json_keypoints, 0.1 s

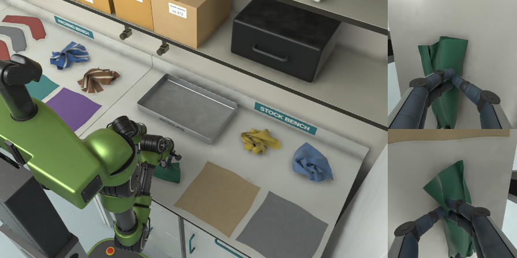R 431 -113 64, -1 0 -100, -100 -1 1, 0, tips 0 -17 143, 12 -4 144, -12 -4 144. L 435 31 64, -2 0 -100, 100 0 -2, 0, tips 0 8 145, 12 -5 147, -12 -6 147. Base. Camera -282 -729 1437, 53 35 -77, 54 -84 -1
{"right": {"points": [432.5, -113.1, 184.4, 440.8, -112.8, 64.3, 420.8, -112.9, 64.6], "thumb": [0.0, -17.2, 143.4], "index": [11.5, -3.9, 144.4], "middle": [-11.5, -3.9, 144.1]}, "left": {"points": [436.7, 30.8, 184.3, 444.7, 30.8, 64.2, 424.7, 30.8, 64.5], "thumb": [0.0, 7.9, 145.4], "index": [11.5, -4.6, 146.9], "middle": [-11.5, -5.7, 146.7]}, "base": [0.0, 0.0, 0.000]}

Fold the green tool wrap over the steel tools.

{"right": {"points": [430.4, -113.7, 174.8, 438.7, -113.4, 54.7, 418.7, -113.5, 55.0], "thumb": [0.0, -11.2, 141.4], "index": [11.5, -8.5, 142.2], "middle": [-11.5, -6.5, 142.6]}, "left": {"points": [436.7, 30.8, 184.2, 444.7, 30.8, 64.1, 424.7, 30.8, 64.4], "thumb": [0.0, 2.9, 143.4], "index": [11.5, 0.4, 144.9], "middle": [-11.5, -1.7, 144.7]}, "base": [0.2, 0.1, 0.000]}
